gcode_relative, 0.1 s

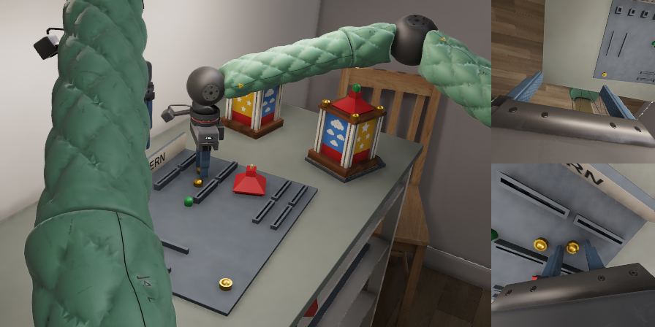R 888 -151 22, 0 0 -100, 73 -69 0, 39. L 687 363 340, 0 0 -100, 0 -100 0, 110. Base. Camera 216 852 709, 42 -77 -48, -85 -52 8

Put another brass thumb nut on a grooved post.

T1 G91 G1 X0.0 Y0.0 Z0.0 A-0.1 B-0.2 C0.0 S17.0
